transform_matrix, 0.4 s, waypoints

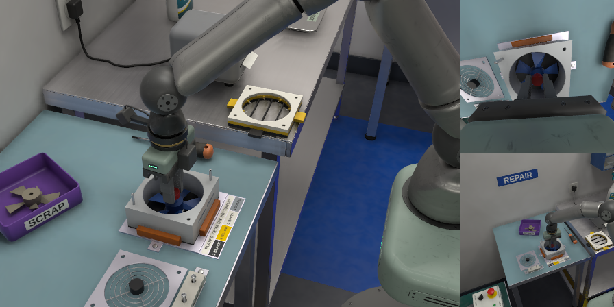R 529 220 858, 0 0 -100, -8 -100 0, 22. Base. Camera 191 894 1586, 24 -72 -65, -95 -32 0
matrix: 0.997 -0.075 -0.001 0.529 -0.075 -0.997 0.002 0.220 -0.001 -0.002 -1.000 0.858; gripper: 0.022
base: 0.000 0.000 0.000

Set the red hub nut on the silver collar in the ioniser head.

matrix: 0.567 -0.824 0.001 0.529 -0.824 -0.567 0.002 0.220 -0.001 -0.003 -1.000 0.858; gripper: 0.000
